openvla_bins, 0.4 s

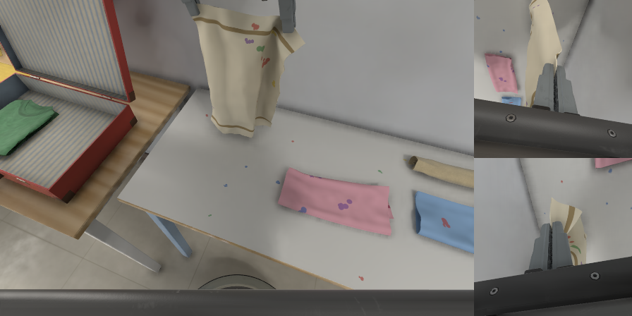R 98 -253 432, 27 48 84, -35 86 -38, 2. L -88 -311 471, 32 49 81, 34 -86 38, 2. Base. Head 0 55. Camera 567, 0 -57 -82

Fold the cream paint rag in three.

127 136 140 131 127 127 6 128 137 140 131 123 130 7 128 128 128 128 128
